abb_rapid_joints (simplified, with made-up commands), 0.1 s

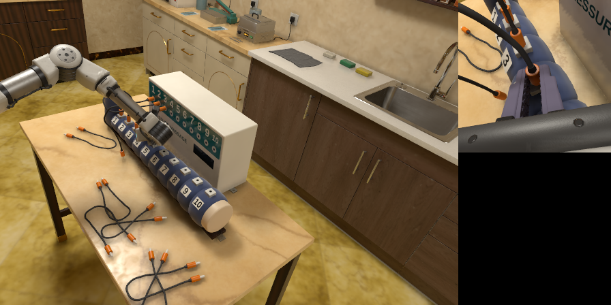R joints -20 105 122 90 -71 -105 38, 808 16 935, 20 82 -54, 97 -24 -1, 14. Torso joints 670. Base. Camera 281 -960 1687, 58 56 -59, 75 -64 13
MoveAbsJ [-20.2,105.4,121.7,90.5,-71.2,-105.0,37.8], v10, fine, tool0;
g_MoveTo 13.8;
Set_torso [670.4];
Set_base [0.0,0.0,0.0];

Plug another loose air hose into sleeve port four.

MoveAbsJ [-20.0,105.4,121.5,90.4,-71.4,-105.2,37.6], v20, fine, tool0;
g_MoveTo 0.3;
Set_base [-0.2,0.0,0.0];
